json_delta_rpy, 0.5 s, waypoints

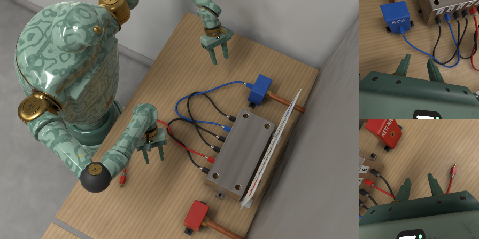R 448 -141 958, 35 -37 -86, -73 -68 0, 44. L 484 346 990, 46 -27 -85, -50 -86 1, 44. Base. Camera 708 -504 2415, -16 35 -92, 88 47 2

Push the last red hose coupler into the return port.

{"right": {"position": {"x": -88.2, "y": -70.5, "z": -57.0}, "rotation": {"roll": 0.4, "pitch": 1.4, "yaw": -29.4}}, "left": {"position": {"x": -0.1, "y": -0.2, "z": 0.2}, "rotation": {"roll": 0.1, "pitch": 0.0, "yaw": 0.0}}, "base": {"forward": -0.1, "left": 0.0, "turn_left": 0.0}}
